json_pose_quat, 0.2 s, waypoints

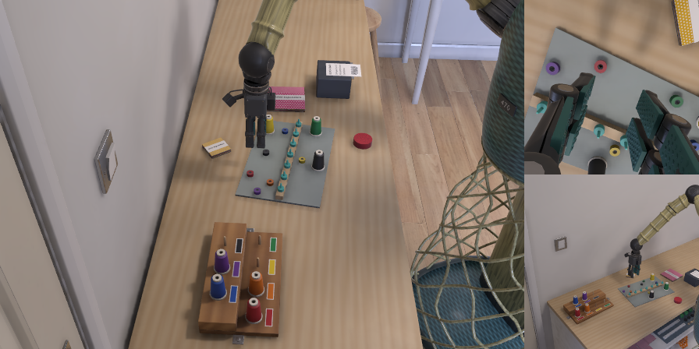R 704 -306 129, 1 1 -100, -36 -93 -1, 44. Base. Camera 1066 863 1080, -23 -71 -67, -95 31 0
{"arm": {"position": [0.704, -0.306, 0.129], "rotation": [0.005, -0.983, 0.183, -0.005], "gripper": 0.044}, "base": [0.000, 0.000, 0.000]}

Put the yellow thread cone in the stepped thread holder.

{"arm": {"position": [0.678, -0.355, 0.128], "rotation": [0.002, -0.983, 0.183, -0.003]}}
